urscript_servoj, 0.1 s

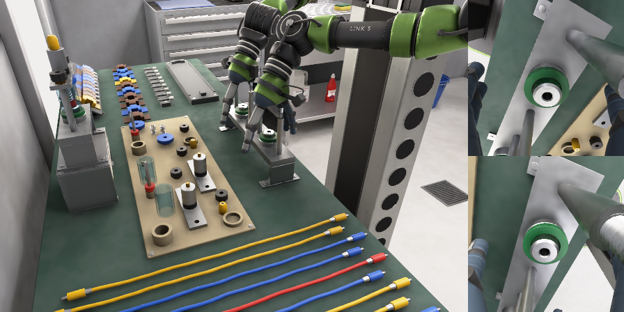R joints -39 -33 114 -13 -43 -159, 271 -90 80, 0 0 -100, -91 -41 0, 126, tips 0 -74 146, 12 73 147, -12 73 147. L joints -54 -25 110 -40 -75 -99, 273 72 80, 1 -1 -100, 94 33 0, 126, tips 0 75 145, 12 -73 147, -12 -73 147. Torso joints 813. Base. Camera 605 718 478, -30 -79 -53, -93 36 -2
servoj([-0.6733, -0.5690, 1.9863, -0.2322, -0.7481, -2.7768]) # right
rq_move(0) # right
set_thumb([0.000, -0.074, 0.146]) # right
set_index([0.012, 0.073, 0.147]) # right
set_middle([-0.012, 0.073, 0.147]) # right
servoj([-0.9424, -0.4409, 1.9135, -0.6949, -1.3046, -1.7249]) # left
rq_move(0) # left
set_thumb([0.000, 0.075, 0.145]) # left
set_index([0.012, -0.073, 0.147]) # left
set_middle([-0.012, -0.073, 0.147]) # left
set_torso([0.813])
set_base([0.000, 0.000, 0.0000])

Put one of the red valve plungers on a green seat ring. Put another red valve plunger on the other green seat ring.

servoj([-0.6711, -0.5716, 2.0029, -0.2271, -0.7613, -2.7843]) # right
rq_move(12) # right
set_thumb([0.000, -0.066, 0.146]) # right
set_index([0.012, 0.066, 0.147]) # right
set_middle([-0.012, 0.065, 0.147]) # right
servoj([-0.9407, -0.4419, 1.9248, -0.6929, -1.3116, -1.7331]) # left
rq_move(9) # left
set_thumb([0.000, 0.067, 0.145]) # left
set_index([0.012, -0.066, 0.147]) # left
set_middle([-0.012, -0.066, 0.147]) # left
set_base([0.000, 0.000, 0.0001])
